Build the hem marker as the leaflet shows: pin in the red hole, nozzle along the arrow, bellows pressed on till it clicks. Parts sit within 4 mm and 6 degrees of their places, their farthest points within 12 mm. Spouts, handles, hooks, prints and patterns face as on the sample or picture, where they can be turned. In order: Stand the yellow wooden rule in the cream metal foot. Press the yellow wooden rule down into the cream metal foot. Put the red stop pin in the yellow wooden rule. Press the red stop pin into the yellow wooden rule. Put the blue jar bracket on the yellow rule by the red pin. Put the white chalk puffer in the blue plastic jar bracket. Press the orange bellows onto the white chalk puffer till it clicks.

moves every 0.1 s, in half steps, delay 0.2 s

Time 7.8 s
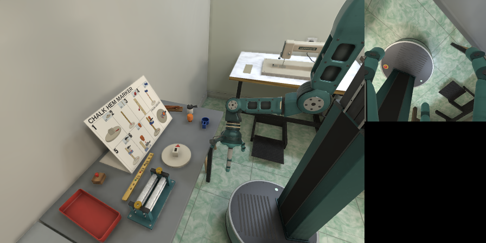C539 R546664383498600502519498598148t500416653i573542653m427542653e605582372

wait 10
R500496500501494502500t500506500i495497500m505497500
R499492503502490506500t500512500i490494500m510494500
R498490505503486508500t500511500i490494500m510494500
R498490505503482509500t500509500i491495500m509495500
R498486505504476511500t500506500i491495500m509495500
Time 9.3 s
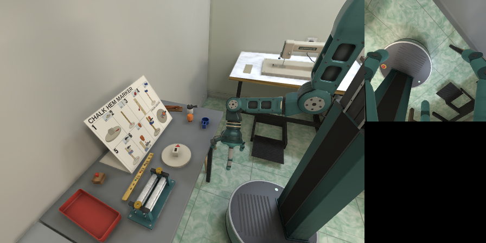C539 R545663384495600503513498599130t500427653i563537653m437537653e606582372

R496482508505470515500t500505500i491495500m509495500
R494480508507466514500t500505500i491495500m509495500
R492480509509466514500t500507500i491495500m509495500
R493480511511464513500t500508500i490494500m510494500
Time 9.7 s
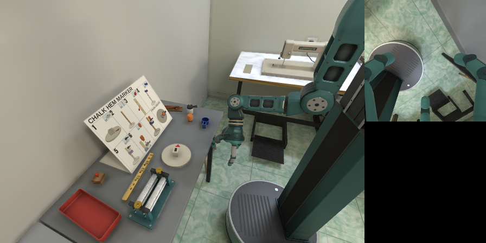C539 R544660385485599505493494600109t500434653i553530653m447530653e608582371

R495480510513464513500t500508500i490494500m510494500
R494478508512464511500t500508500i490494498m510494498
R492478509513464508500t500508499i490494492m510494492
R491478511515464507500t500508500i490494488m510494488
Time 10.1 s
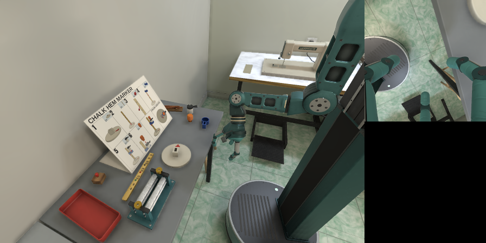C539 R543655387474596507469485594083t500444653i541524652m459524652e609582370

R491480511515466506500t500509499i489494487m511494487
R492480509515466506500t500512492i496498493m504498493
R491480510516464505500t500512488i497498495m503498495
R493480511516464503500t500512486i497499498m503499498
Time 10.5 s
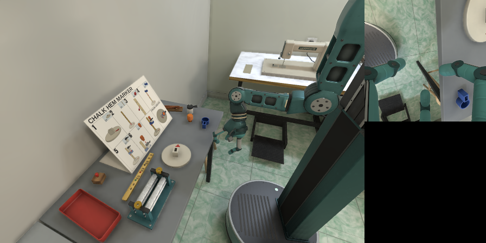C539 R541651390467594510447473581055t500457650i528516639m472516639e609582370

R493480511516466503500t500510493i499499499m501499499
R493480511518466502500t500505500i492496496m508496496
R492482509517464501500t500497501i499499500m501499500
R491482510517464501500t500499498
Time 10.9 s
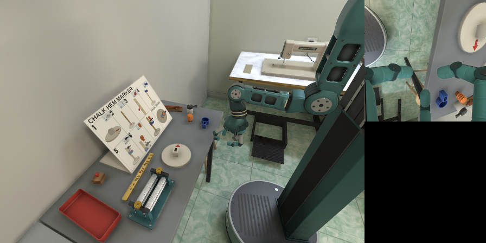C539 R539646392462592512430463561042t500470639i525514636m475514636e609582370

R491482510517466501500t500502497
R491482510519466500500t500504498i495497498m505497498
R491482511519466500500t500500499i501500500m499500500
R493482511518466498500t500500499
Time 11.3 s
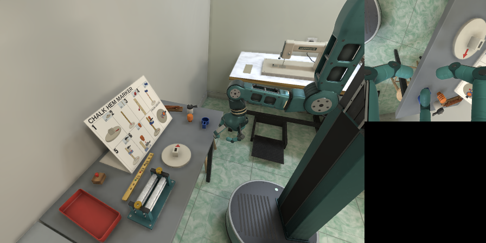C539 R537643394459590513417457537040t500471637i524514636m476514636e609582371

R493480511518466498500
R492480509518466496500t500501500
R491480510520466495500
R491478510520466495500
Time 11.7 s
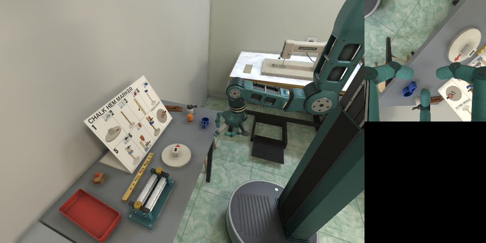C539 R536639396457589514411455509042t500471636i525514636m475514636e608582371

R491478510520466495500
R493478511517466494500
R491476511517466494500
R491476511519466494500
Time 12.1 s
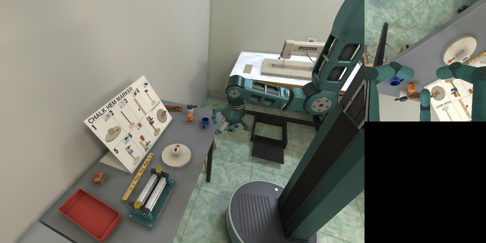C539 R534634398456589515411459481041t500471636i525514636m475514636e607582371

R491476510518466492500
R492474509518466492500
R492474509516466492500
R491474510516466490500
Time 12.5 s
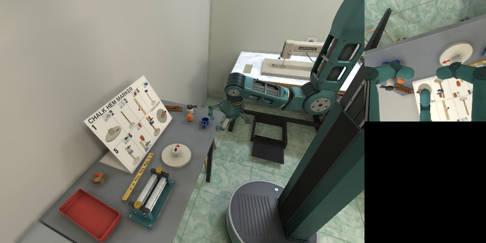C539 R532629400458589516417468455041t500471636i525514636m475514636e606582371

R491474511516466490500
R491472511516466490500
R492472509516466490500
R492476507514470491500
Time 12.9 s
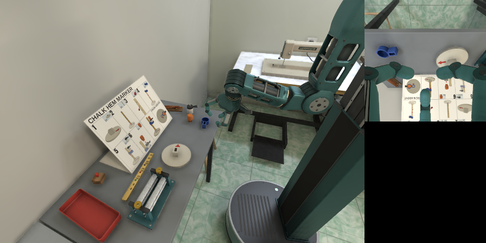C539 R531623402460590515429480433041t500471636i525514636m475514636e605582372

R494480506510474492500
R496484506506482494500
R498490505505488496500
hold
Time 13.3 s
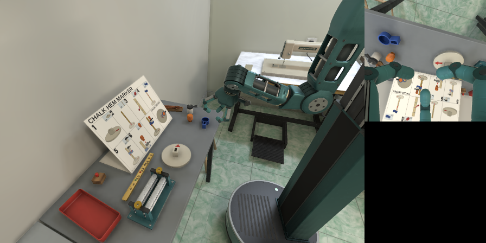C539 R529619404462592515442489419041t500471636i525514636m475514636e604582372

R500498500502498499500
R500500500
hold
hold
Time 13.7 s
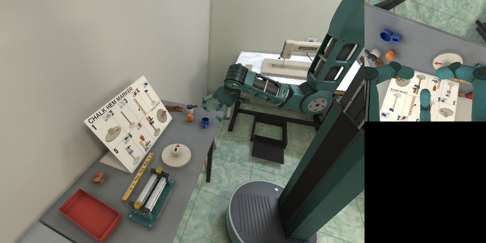C539 R529618404463592515444491417041t500471636i525514636m475514636e604582372

R498496501502496499500
R497492503503490497500
R496486506504484494500
R496484506506478492500
R494480508509472490500
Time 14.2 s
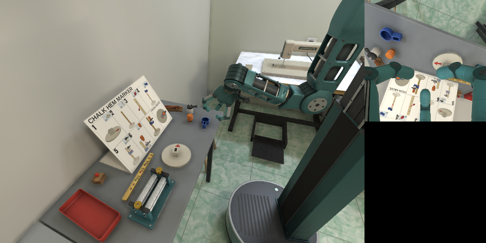C539 R529617405464592515448493415041t500471636i525514636m475514636e603582372

R492476509511466488500
R491474510511464488500
R491474510508464487500
R491476511508466487500
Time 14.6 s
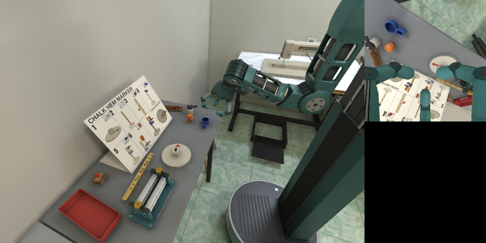C539 R528613406468594513467502406041t500471636i525514636m475514636e602582372

R491478511509466489500
R494482508505472490500
R496486506504478492500
R495488504502484495500
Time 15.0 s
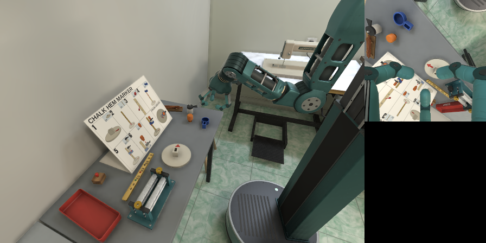C539 R526608408473596512492510401041t500471636i525514636m475514636e599581373

R497490503502486495500
hold
hold
hold
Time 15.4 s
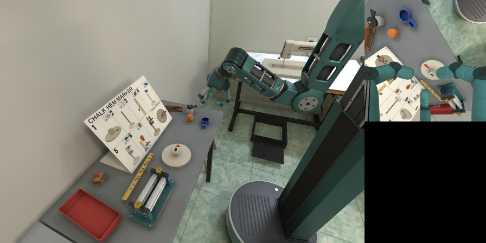C539 R525606409476597510504511401041t500471636i525514636m475514636e598581373

B502500503
B506500514
B512500530
R496502499 B519501545
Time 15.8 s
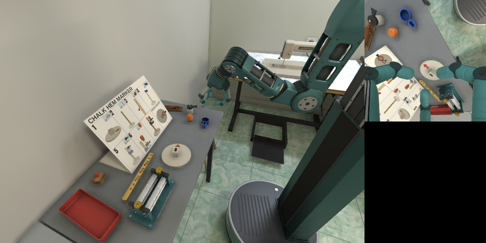C539 R525606409476597510504511401041t500471636i525514636m475514636e597581373

B525501558
R493502498 B530502567
B532502573
R499500496500498500500 B533502575
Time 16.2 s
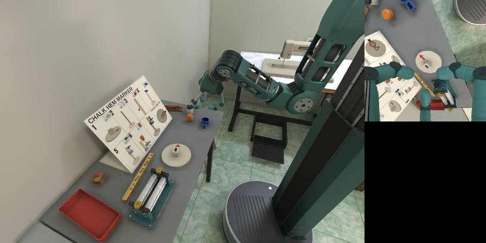C539 R512606395475597507518511402041t500471636i525514636m475514636e587581369

R502500498 B532502574
B531502571
B527502563
B522501551
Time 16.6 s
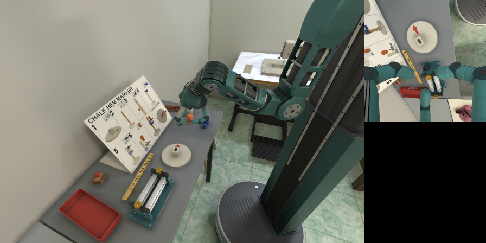C539 R495606370474597501539511409041t500471636i525514636m475514636e574581361

B516501536
R504498503 B510501521
hold
R503498505500502500500
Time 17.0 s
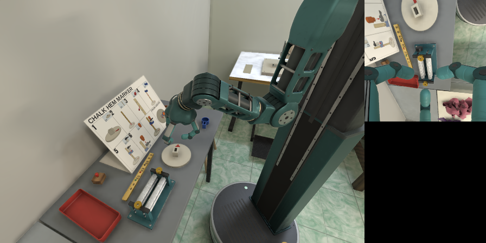C539 R487606353474597498551511415041t500471636i525514636m475514636e568581356

hold
hold
R498500500
hold
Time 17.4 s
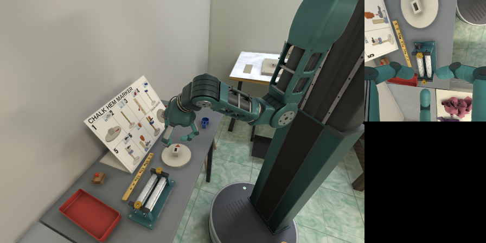C539 R488606353474597498551511415041t500471636i525514636m475514636e568581356

hold
hold
hold
R500502500
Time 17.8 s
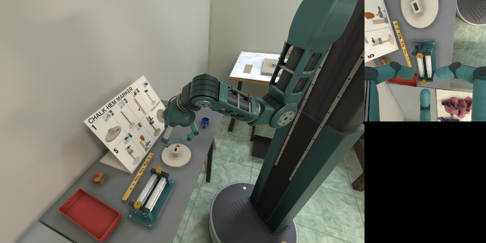C539 R487606353474597498551511415041t500471636i525514636m475514636e568581356

R500512500e500512500
R500528500e500528500
R500542500e500542500
R500552500e502546500
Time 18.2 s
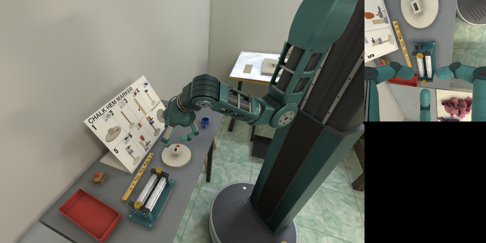C539 R487608353474597498551511415041t500471636i525514636m475514636e568584356

R500554500e504546501
R500550500e504544501
R500544500e500542500
R500540500e500542500
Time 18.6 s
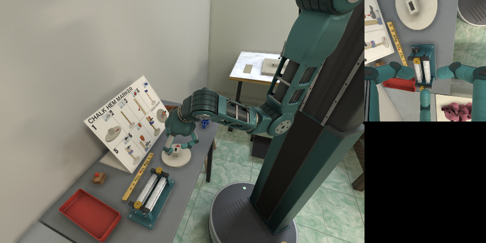C539 R487618353474597498551511415041t500471636i525514636m475514636e569593356

R500540500e498542500
R500540500e500542500
R500542500e500542500
R500536500e498542500
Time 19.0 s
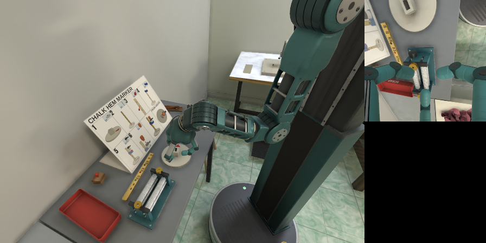C539 R487627353474597498551511415041t500471636i525514636m475514636e569602356

R500522500e494536499
hold
hold
hold
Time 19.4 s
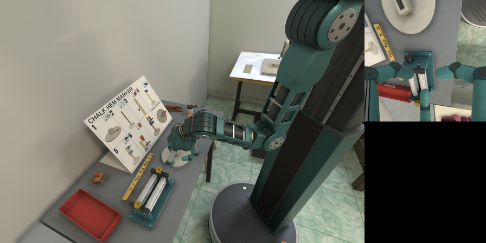C539 R487633353474597498551511415041t500471636i525514636m475514636e568609356

hold
hold
R494500501500498500500
R486500502502494498500
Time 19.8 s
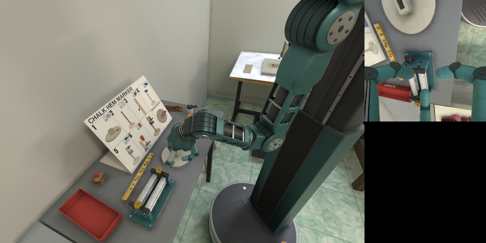C539 R487633353474597498551511415041t500471636i525514636m475514636e568608356

R473496502504488499500
R459492501504484499500
R444492505505478497500
R430490504507472497500
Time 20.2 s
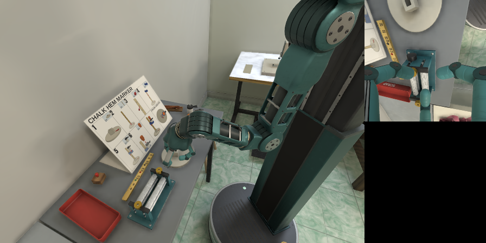C539 R482632353476597498557513419041t500471636i525514636m475514636e564608355

R422490505507466495500
R416490504507464493500
R416496504507464493500
R416502502508464491500
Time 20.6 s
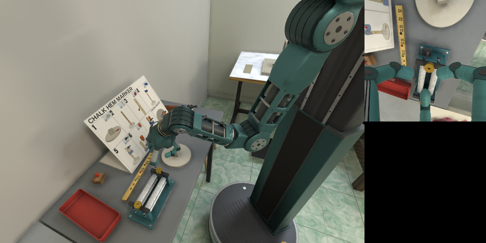C539 R467631354481598497575513435041t500471636i525514636m475514636e550605354

R421514501506464489500
R427528500504466487500
R442554496504472487500
R460572495504480487500
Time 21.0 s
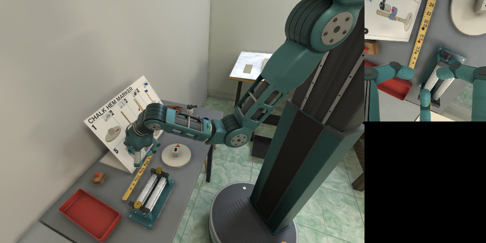C539 R450633355490599498590508456041t500471636i525514636m475514636e535598354

R481578493502488488500
R495570491501494492500
R501550494501498496500
R503532496500498498500
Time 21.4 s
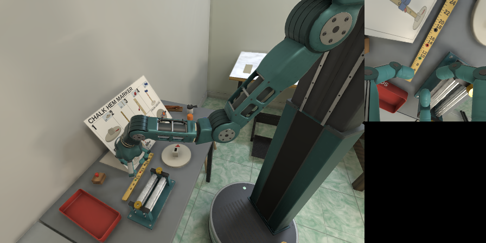C539 R445648353499600499594501466041t500471636i525514636m475514636e528594354

hold
R500504498500500500500
hold
hold
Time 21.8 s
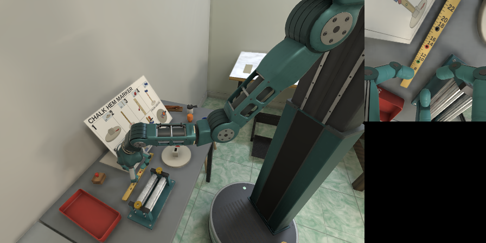C539 R445652353500600500594500467041t500471636i525514636m475514636e528593354

R498506498t500499500
R495516495
R488528488
R483540483502498500500
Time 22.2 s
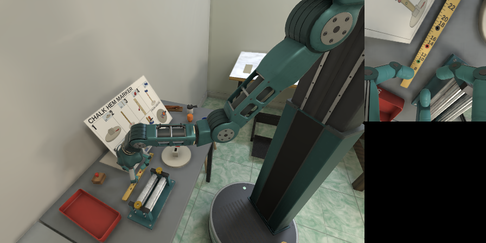C539 R445653352500600500594500467042t500470636i525514636m475514636e527593353

R485548483
R488550488
R493546493
R498538498
